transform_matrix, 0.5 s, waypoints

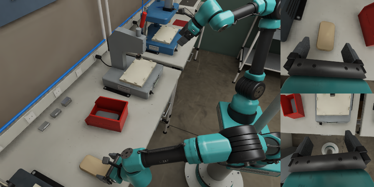R 509 -192 410, 58 -3 -82, -8 -100 -2, 94. L 786 436 98, 82 -22 -53, -26 -97 0, 94. Camera 585 726 910, 11 -68 -72, -99 -16 0
right matrix: 0.814 -0.075 0.576 0.509 -0.071 -0.997 -0.031 -0.192 0.577 -0.016 -0.817 0.410; gripper: 0.094
left matrix: 0.511 -0.256 0.821 0.786 -0.135 -0.967 -0.217 0.436 0.849 0.000 -0.528 0.098; gripper: 0.094

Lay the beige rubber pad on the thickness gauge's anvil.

right matrix: 0.814 -0.076 0.576 0.509 -0.071 -0.997 -0.031 -0.192 0.577 -0.016 -0.817 0.410
left matrix: 0.511 -0.256 0.821 0.830 -0.135 -0.967 -0.217 0.425 0.849 0.000 -0.528 0.028
